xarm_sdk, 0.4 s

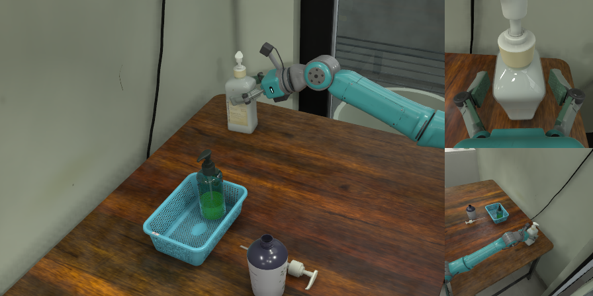R 1144 -11 866, 92 11 -37, 12 -99 0, 88. Camera 539 1030 1576, 44 -67 -60, -86 -50 -7
arm.set_servo_cartesian([1143.6, -10.5, 865.5, 179.8, -68.1, 7.2])
arm.set_gripper_position(778)

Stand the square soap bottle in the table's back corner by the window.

arm.set_servo_cartesian([1086.2, -17.9, 888.6, 179.8, -68.2, 7.3])
